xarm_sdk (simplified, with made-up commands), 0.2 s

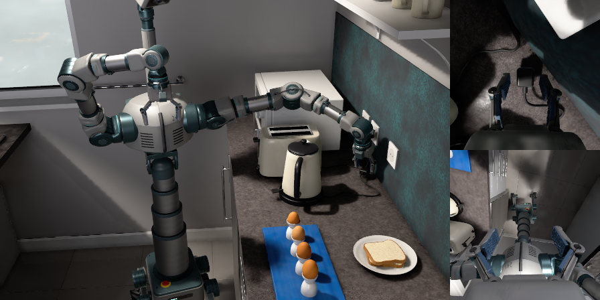R 382 -26 425, 0 0 -100, 0 -100 0, 96. L 304 819 56, -21 29 -93, 82 57 0, 56. Base. Camera 1818 -216 1028, -86 24 -45, 29 96 -4
right.set_servo_cartesian([381.9, -26.0, 425.3, 179.9, 0.0, 0.0])
right.set_gripper_position(850)
left.set_servo_cartesian([303.8, 818.9, 56.4, -179.9, -21.0, 125.1])
left.set_gripper_position(496)
base.move(0.0, 0.0, 0.0)

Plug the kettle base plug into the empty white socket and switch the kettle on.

right.set_servo_cartesian([382.3, -26.4, 425.1, 179.8, 0.1, 0.0])
left.set_servo_cartesian([300.7, 824.2, 41.7, -179.8, -21.0, 124.7])
left.set_gripper_position(475)
base.move(0.0, -0.1, 0.0)
